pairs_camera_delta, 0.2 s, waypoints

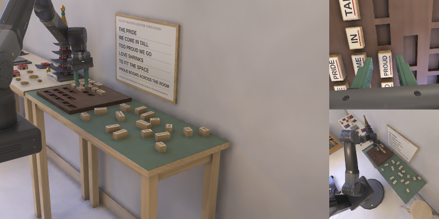R -391 -124 1886, 2 96 28, -77 19 -61, 38. Base. Camera 1324, 3 -94 -34

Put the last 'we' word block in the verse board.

position x=+38 y=+0 z=-35 rotation rx=+1.2 ry=+0.7 rz=-0.5 | base forward=+0 left=+0 turn_left=+0.0
